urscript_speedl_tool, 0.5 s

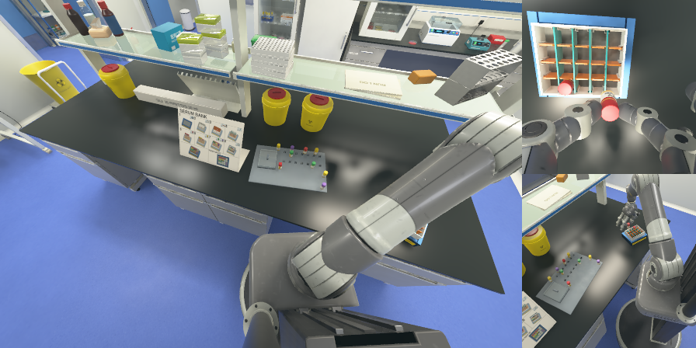R 712 734 339, -5 100 4, -75 -6 66, 16, tips 0 -20 176, 30 95 176, 0 20 178, -30 95 176. Base. Camera 892, 0 83 56, 100 0 0

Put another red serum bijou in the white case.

speedl(in_tool([0.001, -0.024, 0.015, 0.00, 0.00, 0.00]), a=5)
rq_move(253)
set_thumb([0.000, 0.000, 0.000])
set_index([0.000, 0.000, 0.000])
set_middle([0.000, 0.000, 0.000])
set_ring([0.000, 0.000, 0.000])
set_base([0.000, 0.000, 0.000])
